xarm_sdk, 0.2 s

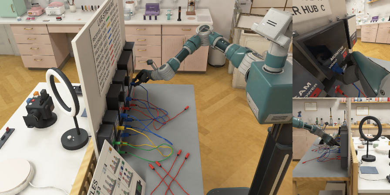R 631 -366 179, 76 9 -64, 14 -99 2, 11, tips 15 29 125, 15 65 127, 6 44 68, -10 41 60, -22 40 54. Base. Camera 576 896 972, 0 -81 -58, -100 3 -3
arm.set_servo_cartesian([630.9, -366.1, 178.5, 178.0, -50.0, 9.7])
arm.set_gripper_position(98)
arm.move_thumb(14.8, 28.7, 124.9)
arm.move_index(15.1, 65.4, 126.5)
arm.move_middle(6.3, 44.2, 67.7)
arm.move_ring(-9.8, 41.0, 60.3)
arm.move_little(-21.5, 40.5, 53.8)
base.move(0.0, 0.0, 0.0)

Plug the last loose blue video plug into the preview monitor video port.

arm.set_servo_cartesian([630.4, -365.1, 178.3, 178.1, -49.9, 11.3])
arm.set_gripper_position(83)
arm.move_thumb(14.8, 29.1, 124.8)
arm.move_index(15.3, 64.0, 126.3)
arm.move_middle(6.7, 43.5, 67.2)
arm.move_little(-21.3, 40.5, 53.6)
base.move(0.0, -0.1, 0.0)
